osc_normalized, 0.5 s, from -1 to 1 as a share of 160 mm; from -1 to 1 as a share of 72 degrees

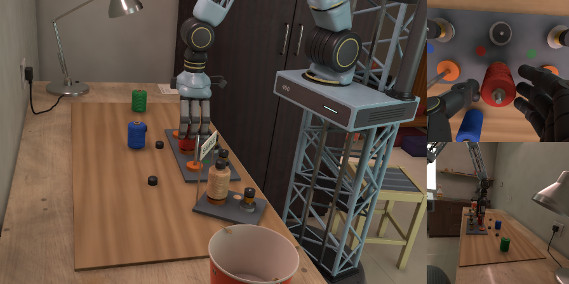R 530 -64 102, 0 0 -100, 29 96 0, 60, tips 0 -42 176, 30 40 178, 0 41 178, -30 40 178. Camera 1171 1009 623, -52 -75 -41, -85 52 11

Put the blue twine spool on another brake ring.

[0.101, -0.082, 0.381, 0.000, 0.000, 0.000, 0.17, 0.000, -0.012, 0.000, 0.000, 0.021, -0.001, 0.000, 0.019, 0.000, 0.000, 0.018, 0.001]
